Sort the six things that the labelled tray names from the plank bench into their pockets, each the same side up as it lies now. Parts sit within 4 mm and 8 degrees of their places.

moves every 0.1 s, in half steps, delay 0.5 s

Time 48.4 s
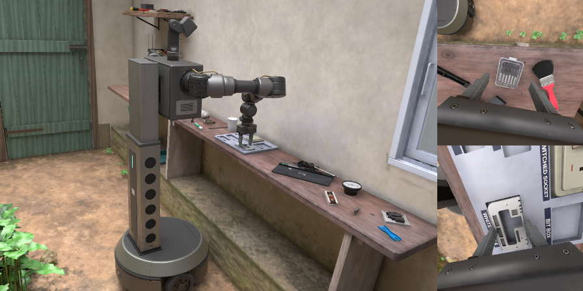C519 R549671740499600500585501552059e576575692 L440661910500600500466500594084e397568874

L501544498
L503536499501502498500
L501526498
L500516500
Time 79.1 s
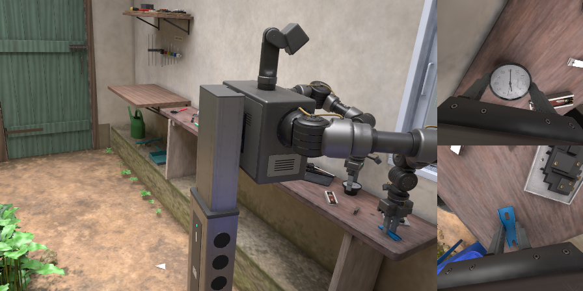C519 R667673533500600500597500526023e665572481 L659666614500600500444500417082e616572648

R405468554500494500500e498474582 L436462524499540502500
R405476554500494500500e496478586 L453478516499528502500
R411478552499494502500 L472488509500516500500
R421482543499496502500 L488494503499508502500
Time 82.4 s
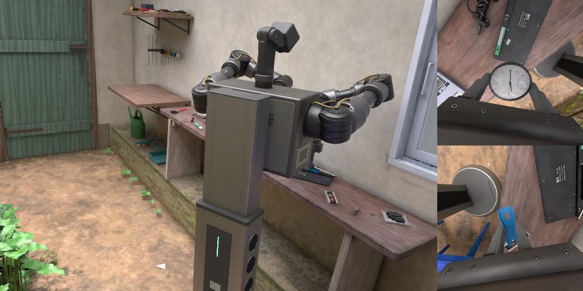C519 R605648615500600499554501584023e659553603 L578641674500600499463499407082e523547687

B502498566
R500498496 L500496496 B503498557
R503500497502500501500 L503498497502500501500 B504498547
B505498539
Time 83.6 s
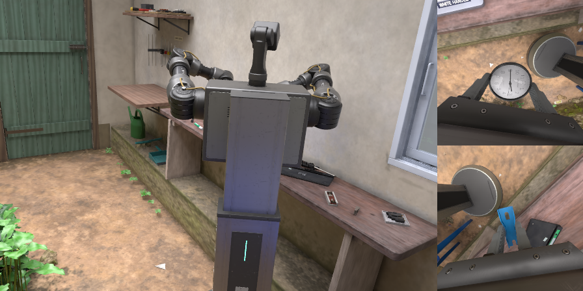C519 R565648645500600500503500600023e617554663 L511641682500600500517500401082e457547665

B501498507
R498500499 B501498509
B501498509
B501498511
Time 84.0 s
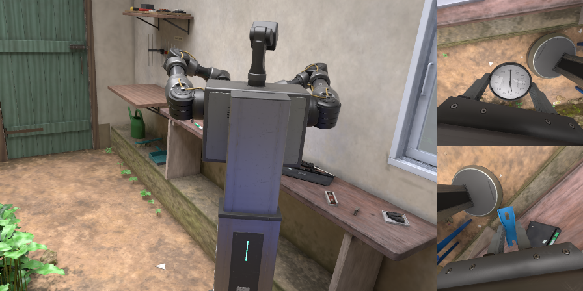C519 R564648645500600500503500600023e616553663 L510641682500600500517500402082e456547665

B502498512
B502498513
B502498515
B502498516
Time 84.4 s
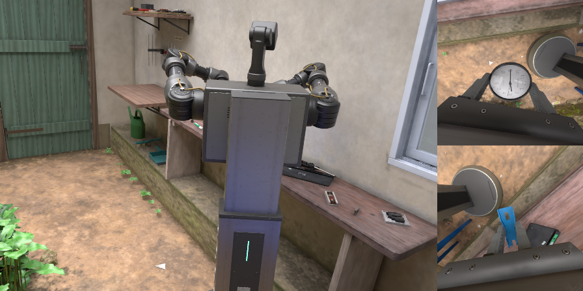C519 R562648646500600500501500600023e614554665 L507641681500600500519500402082e454547663

B502498516
B502498517
B502498517
B502498518
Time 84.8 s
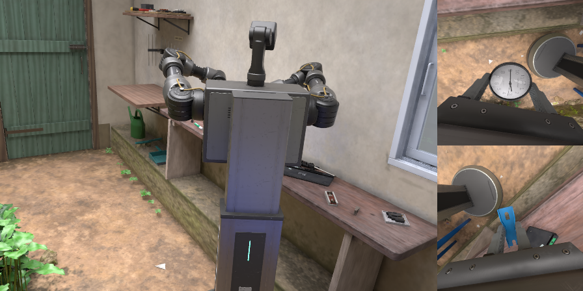C519 R559648647500600499497500600023e610554668 L503641680500600500523500403082e450547660

B502498518
B502498518
B502498518
B502498518
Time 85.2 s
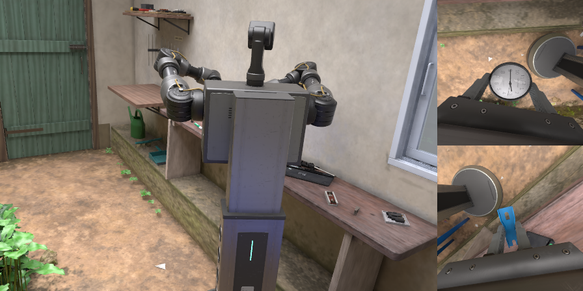C519 R555648648500600500492500600023e604554672 L497641679500600500528500404082e445547656

B502498518
B502498518
B502498517
B502498516
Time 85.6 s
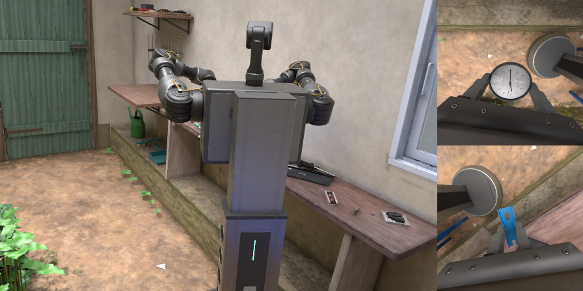C519 R550648649500600500487500599023e598554676 L491641677500600500533500406082e440547651

B502498515
B501498514
B501498513
B501498511
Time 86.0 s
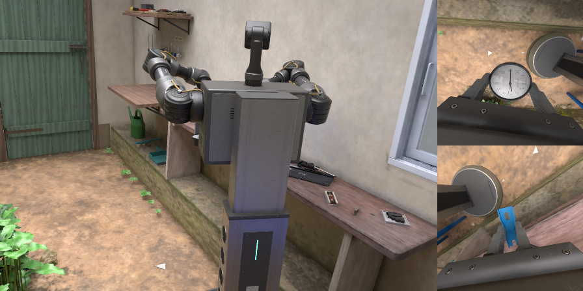C519 R545648650500600500482500598023e593554679 L485641675500600500537500407082e436547648

B502498510
B502498510
B501498509
B501498508
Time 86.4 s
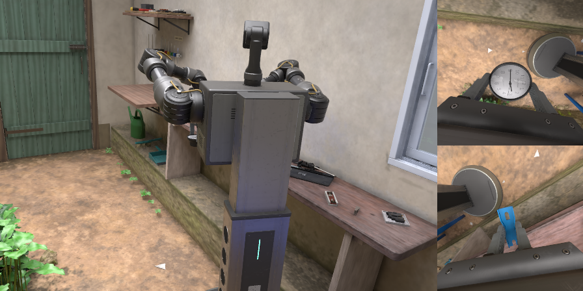C519 R540648651500600499477501597023e586554682 L479641673500600500542500409082e431547642

B501498505
B501498503
B500498502
hold
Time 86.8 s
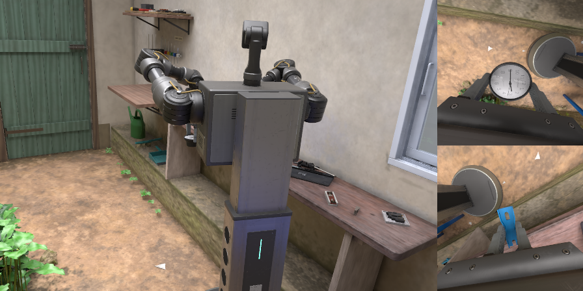C519 R538648651500600500475500597023e583554683 L476641671500600500544500410082e429547640

hold
B500500500
hold
hold
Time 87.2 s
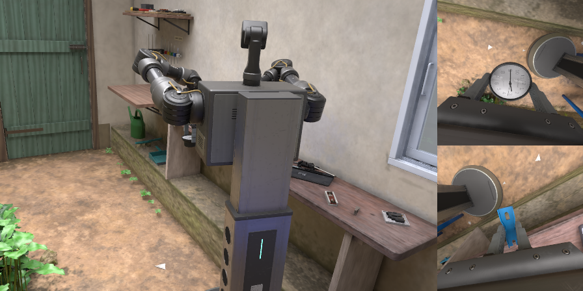C519 R536648651500600500473500596023e581554684 L474641670500600500546500411082e427547638

hold
hold
hold
hold
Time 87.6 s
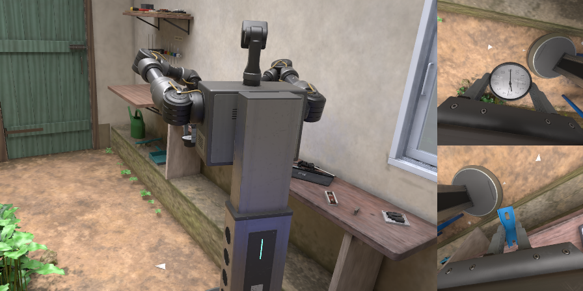C519 R536648651500600500473500596023e580554684 L474641670500600500546500411082e427547638

hold
hold
hold
hold
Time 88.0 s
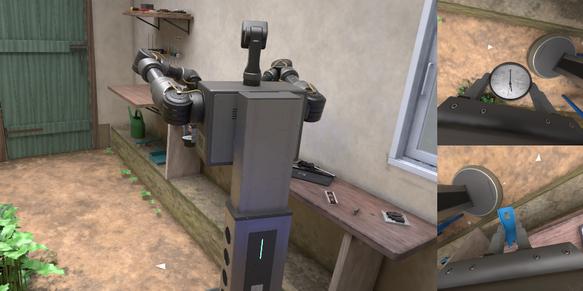C519 R536648651500600500473500596023e581554684 L474641670500600500546500411082e427547638

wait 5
B500500502
B500500506
B500500511
B500500513
B500500513
B500500510
B500500506
hold
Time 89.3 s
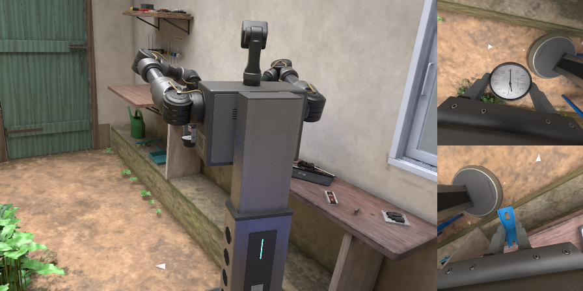C519 R535648651500600499472500596023e579554685 L472641669500600500547500412082e426547636

hold
hold
hold
hold
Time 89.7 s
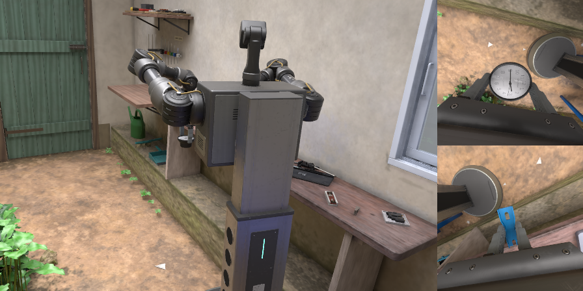C519 R532648651500600500469500595023e575554686 L468641667500600500550500413082e424547633

hold
hold
hold
hold
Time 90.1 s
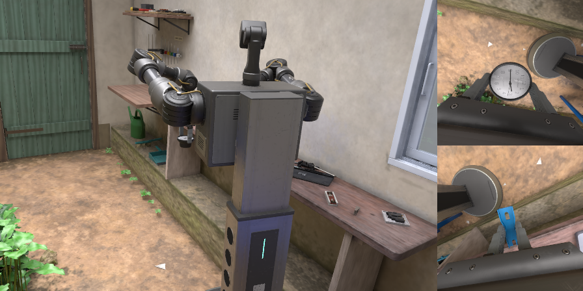C519 R532648651500600500468500595023e575554686 L468641667500600500550500413082e424547633

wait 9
B500500494
B498500482
B497500466
R504500500 L504498500 B496500451
L506498501 B495500440
R504500500 B494500431
L503498499 B493500427
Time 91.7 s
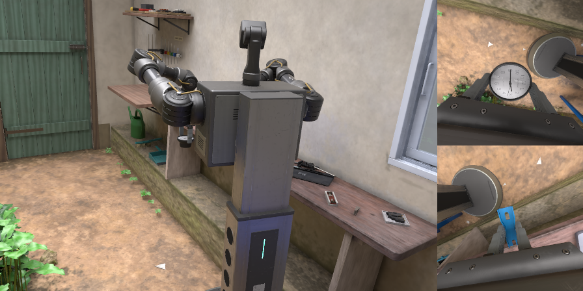C519 R532648651500600500469500595023e575554686 L469641667500600500550500413082e424547633

B493500426
L501498498 B494500428
B494500432
B495500442
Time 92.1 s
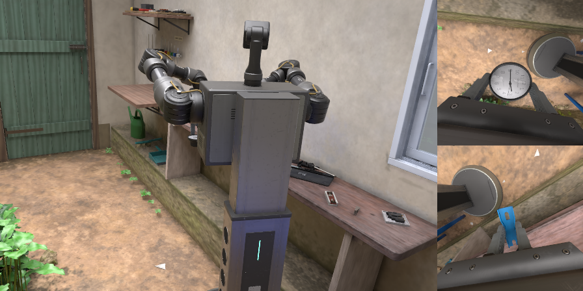C519 R547648649500600499484501599023e599554674 L487641675500600500536500407082e440547650

B495500453
B497500468
L494500499 B498500483
R496500500 L493500501 B500500497
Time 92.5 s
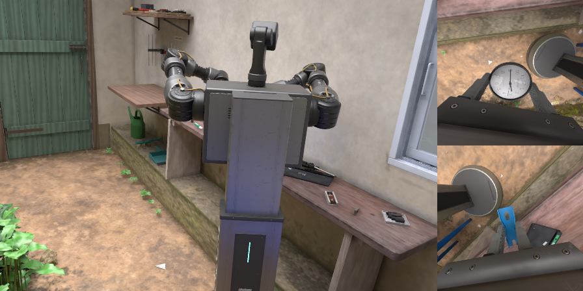C519 R567648642500600500505500600023e622554656 L514640680500600500515500401082e463547666

R497500503 B500500511
B499500525
L498498499 B498500538
R496498498 L496498498 B497500549
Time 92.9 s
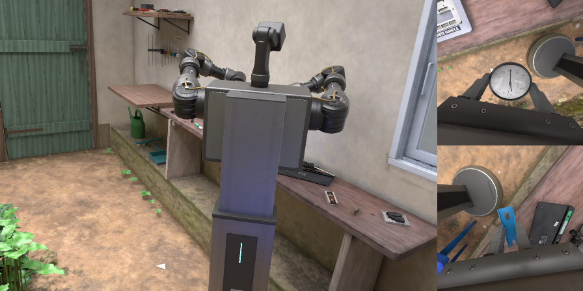C519 R578648636499600500517500598023e632554646 L530640680500600500503500400082e474547671

L495498498 B496500559
B495500567
B495500572
R498500499 B495500576
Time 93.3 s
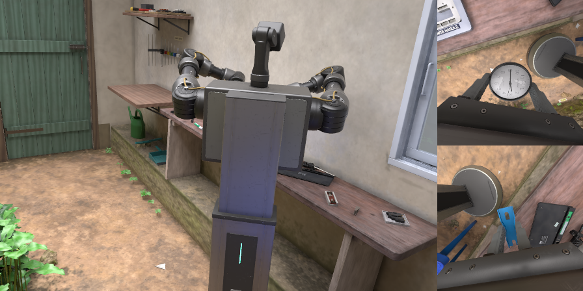C519 R574648637500600499513501599023e626554651 L524641679500600500507500400082e467547667

B495500577
B495500579
B495500577
B495500578
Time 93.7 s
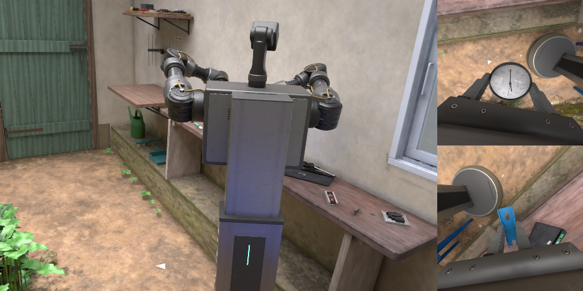C519 R557648641500600499496501600023e605554664 L501641673500600500525500403082e445547649

B496500570
B497500562
B497500553
R503496493 B498500541
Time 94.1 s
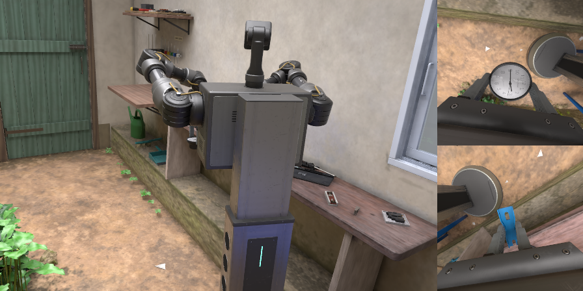C519 R540647641500600500476500597023e585554672 L478640662500600500543500410082e430547631

B498500530
L540498527 B495500522
hold
R500510520 L501510522
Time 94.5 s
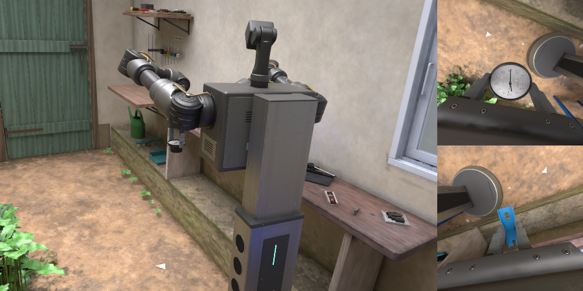C519 R516648637501600499454501589023e550553677 L451642643501600499563499422082e411548598

hold
hold
R472490465
hold
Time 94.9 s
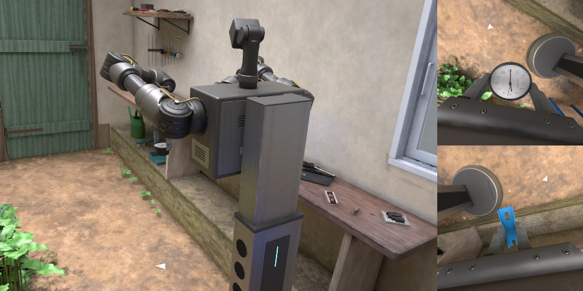C519 R512646632500600501448500585023e548555680 L447639633500600501568500427082e413548594

hold
hold
hold
hold
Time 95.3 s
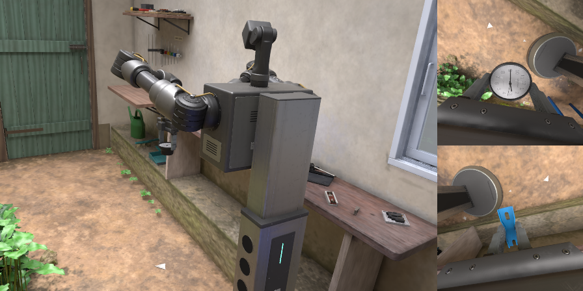C519 R514649638499600498448502585023e542554676 L448641639499600498568499427082e408548590

L500506513
B502500500
B506500500
B512500500
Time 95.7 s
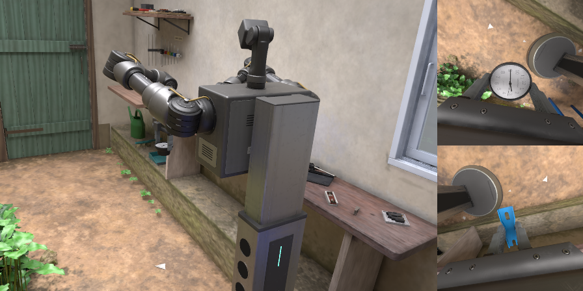C519 R513646632500600501448499585023e546554678 L447639633500600501568501427082e411548592

B519500501
R494500499 B526500501
B533500500
B539500498
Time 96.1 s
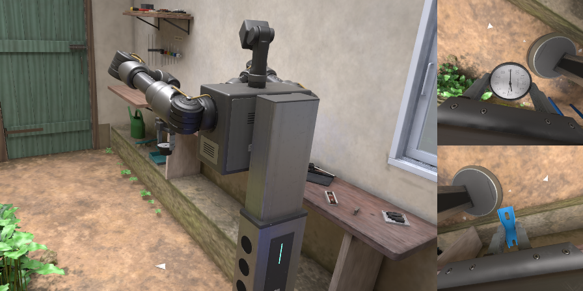C519 R514648638499600498448501586023e544554678 L449641639499600499568500427082e409548591

B544500498
B549500498
B553500499
B557500500
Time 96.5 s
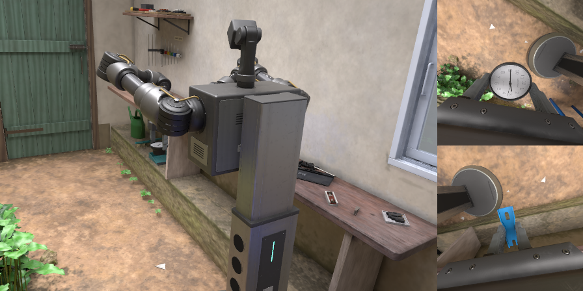C519 R504647640502600501447500585023e540553688 L438641641502600501569500428082e405547602

B562500500
B565500500
B569500499
B571500499
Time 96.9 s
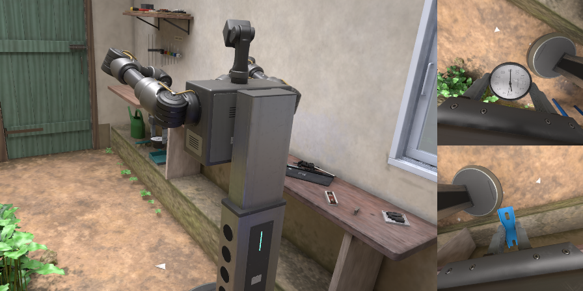C519 R499648660499600499448500585023e531554706 L434640661499600500568500427082e395547620

B573500499
B573500500
B575500500
B576500499
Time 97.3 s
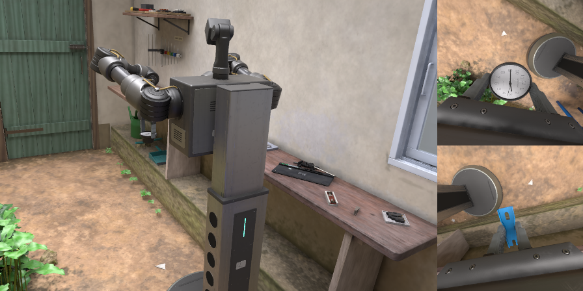C519 R486648679500600500448500585023e520553723 L420641680500600500568500427082e384547636

B576500498
B574500499
B571500500
B569500500
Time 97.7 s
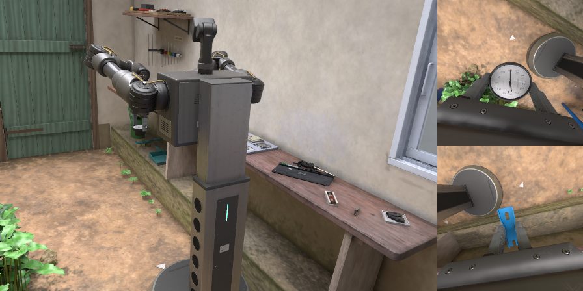C519 R469648705500600500448501585023e504554749 L404641706500600500568500427082e368547663

B567500500
B566500499
B562500499
B558500500
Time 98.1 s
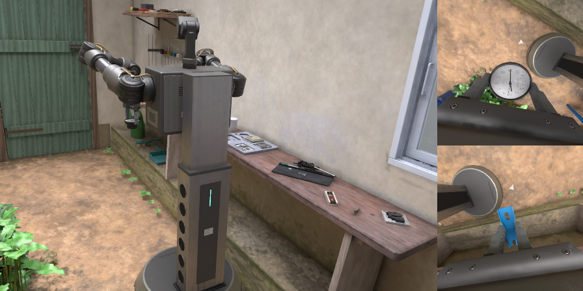C519 R452647735500600500448500585023e483553783 L386640737500600500568500427082e348547697

B552500500
B548500500
B542500499
B537500499
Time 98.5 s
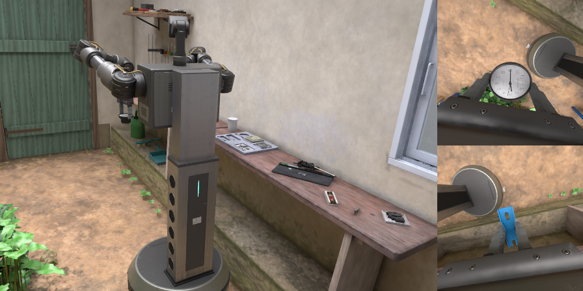C519 R436648762500600499448501586023e469554807 L371641763500600499568499427082e333547722

B532500500
B526500500
B519500500
B513500500
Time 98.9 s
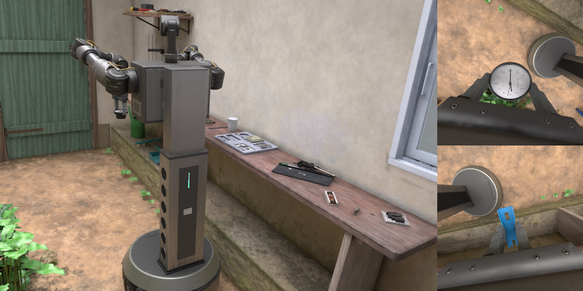C519 R425648779500600500448500586023e459554825 L360640781500600500568500426082e323547740

B507500500
B502500498
B500500493
B499500486
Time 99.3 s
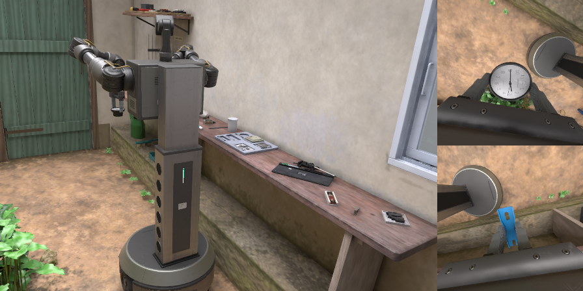C519 R419648790500600499449501586023e454554833 L354641791500600500568500426082e318547748

B500500479
B500500472
B500500466
R502500501 B500500459
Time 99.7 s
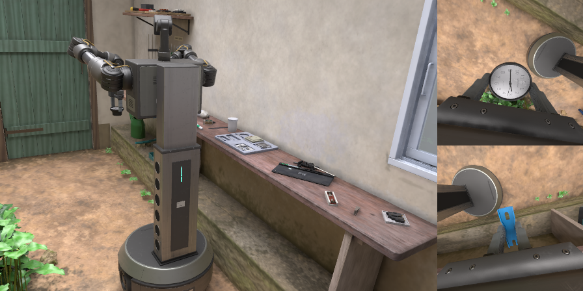C519 R418648793500600499449501586023e453554836 L352641795500600500567500426082e316547752

L503498499 B500500453
B500500448
R503500499 B500500442
B500500437
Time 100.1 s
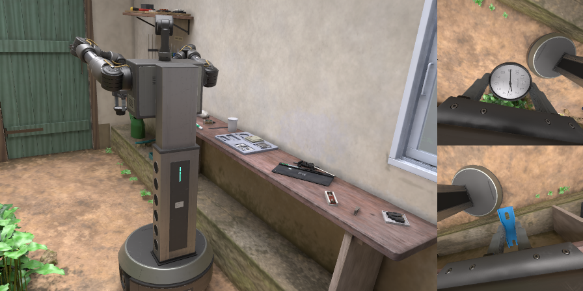C519 R423648794500600500454500589023e460553835 L357641799500600500563500423082e319547758

B500500433
L503498499 B500500428
B500500425
B500500422
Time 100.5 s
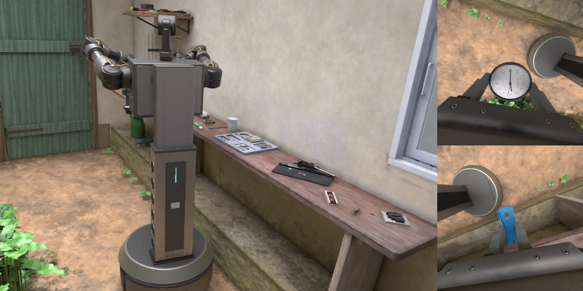C519 R437648796500600500468500595023e483554830 L374641811500600500550500414082e331547780

B500500418
B500500416
B500500415
B500500414
